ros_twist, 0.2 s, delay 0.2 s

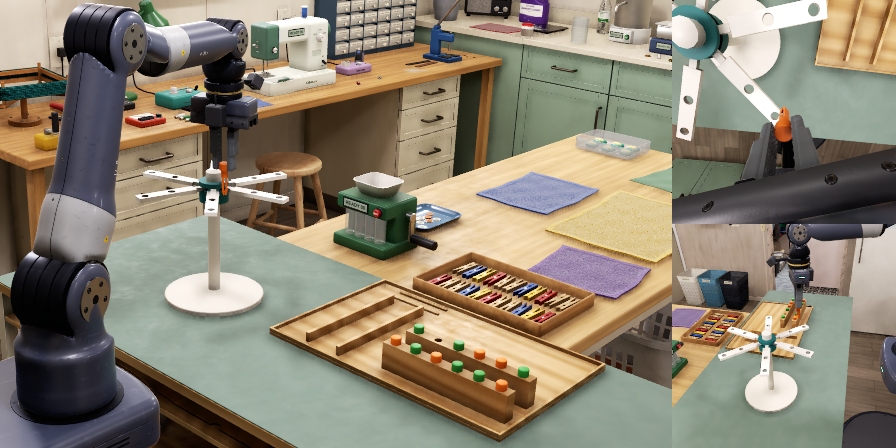R 503 139 327, 0 0 -100, 38 -92 0, 18. Base. Camera -689 -1161 869, 71 61 -35, 66 -75 4

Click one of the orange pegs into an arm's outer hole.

twist: {linear: {x: -0.096, y: 0.235, z: -0.013}, angular: {x: 0.01, y: 0.01, z: 0.45}}
gripper: {position: 0.013}
cmd_vel: {linear: {x: 0.000, y: 0.000}, angular: {z: 0.00}}
